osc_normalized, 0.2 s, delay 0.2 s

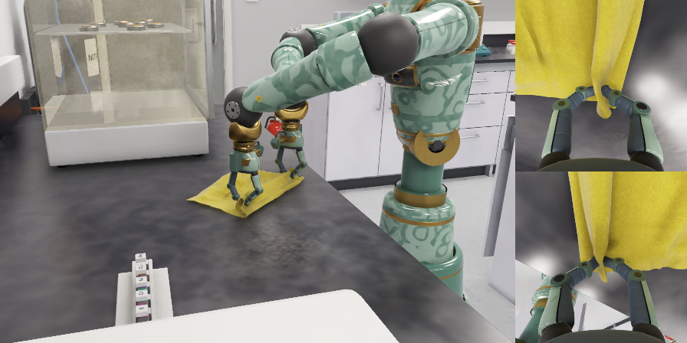R 327 140 18, 0 0 -100, 86 -50 0, 0, tips 0 -6 94, 0 4 94. L 417 282 17, 0 0 -100, -87 50 0, 0, tips 0 5 93, 0 -6 94. Camera 397 1079 355, 0 -94 -33, -100 0 0

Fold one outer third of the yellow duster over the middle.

[0.110, -0.074, 0.000, 0.000, 0.000, 0.000, 0.08, 0.000, -0.007, -0.002, 0.000, 0.012, -0.002, 0.104, -0.073, -0.001, 0.000, 0.000, 0.000, 0.11, 0.000, 0.009, -0.002, 0.000, -0.007, 0.001]
